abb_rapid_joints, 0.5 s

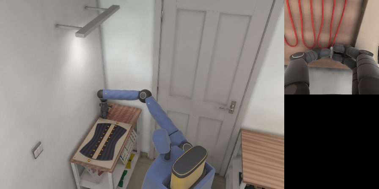R joints 120 8 -136 59 -69 46 16, 994 -134 0, 0 0 -100, -51 86 0, 5, tips 0 -15 157, 15 13 158, -15 12 158. Torso joints 334. Base. Camera -626 909 1678, 58 -56 -59, -69 -72 1
MoveAbsJ [119.5,8.0,-136.4,58.6,-69.3,46.0,16.1], vmax, fine, tool0;
g_MoveTo 4.6;
Set_thumb [0.0,-14.6,156.8];
Set_index [15.2,12.7,158.4];
Set_middle [-15.2,12.2,158.4];
Set_torso [333.6];
Set_base [0.0,0.0,0.0];

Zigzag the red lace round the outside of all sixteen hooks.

MoveAbsJ [123.0,10.0,-135.3,62.3,-71.4,46.0,15.8], vmax, fine, tool0;
g_MoveTo 0.0;
Set_thumb [0.0,-8.2,153.5];
Set_index [15.2,7.5,156.2];
Set_middle [-15.2,6.9,156.2];
Set_base [0.0,-0.1,0.0];
